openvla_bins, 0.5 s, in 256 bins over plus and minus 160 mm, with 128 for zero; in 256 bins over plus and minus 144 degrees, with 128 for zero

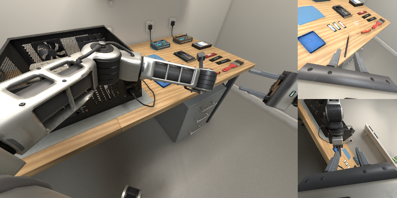R 339 -63 402, -83 -39 39, 22 -88 -42, 50. L 222 -87 555, 27 -14 95, 94 24 -23, 40. Camera 410, 0 -70 -71

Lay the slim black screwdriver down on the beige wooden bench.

128 128 128 128 128 128 115 123 122 104 128 128 128 255
